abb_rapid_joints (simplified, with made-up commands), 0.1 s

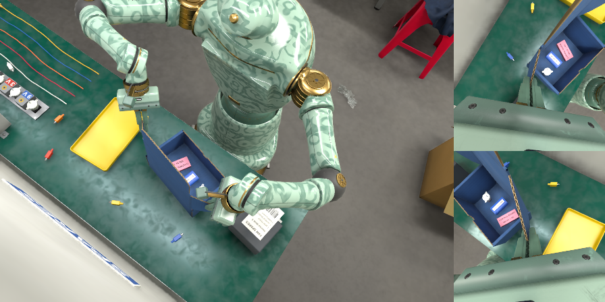R joints 120 41 -77 116 -119 94 2, 548 -85 158, 36 36 -86, 73 -68 2, 3. L joints 110 44 -58 87 -127 125 -67, 616 223 189, 16 -36 -92, -93 -36 -2, 2. Torso joints 135. Base. Camera 808 322 1078, -36 -17 -92, -60 79 9
T_ROB_R: MoveAbsJ [119.6,41.0,-76.7,116.4,-118.6,93.9,2.5], v10, fine, tool0;
T_ROB_R: g_MoveTo 2.8;
T_ROB_L: MoveAbsJ [110.3,44.0,-58.2,86.6,-126.5,125.5,-67.3], v10, fine, tool0;
T_ROB_L: g_MoveTo 2.0;
Set_torso [135.3];
Set_base [0.0,0.0,0.0];

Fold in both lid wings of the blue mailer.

T_ROB_R: MoveAbsJ [121.4,38.3,-77.9,118.9,-124.0,97.5,14.9], v150, fine, tool0;
T_ROB_R: g_MoveTo 5.0;
T_ROB_L: MoveAbsJ [109.1,44.6,-56.5,91.9,-129.4,125.4,-54.9], v300, fine, tool0;
T_ROB_L: g_MoveTo 3.2;
Set_base [0.0,-0.1,0.0];
